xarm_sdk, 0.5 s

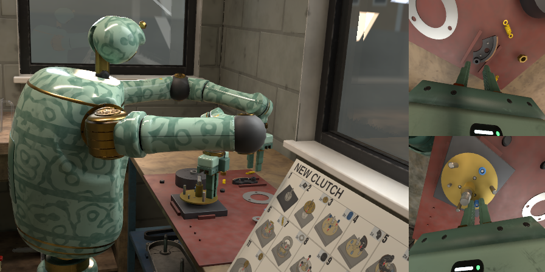R 405 -79 59, 0 0 -100, 71 71 0, 11. L 627 125 67, 0 0 -100, -35 94 0, 29. Base. Camera -57 -1375 571, 31 92 -24, 95 -30 5
right.set_servo_cartesian([405.0, -78.8, 59.0, -179.9, -0.1, 134.9])
right.set_gripper_position(84)
left.set_servo_cartesian([627.3, 124.8, 67.2, -180.0, 0.0, -159.4])
left.set_gripper_position(226)
base.move(0.0, 0.0, 0.0)

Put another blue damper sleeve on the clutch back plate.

right.set_servo_cartesian([405.2, -79.0, 58.9, -179.9, -0.1, 134.9])
right.set_gripper_position(200)
left.set_servo_cartesian([627.3, 124.9, 67.1, -180.0, 0.0, -159.4])
base.move(0.2, 0.2, 0.0)
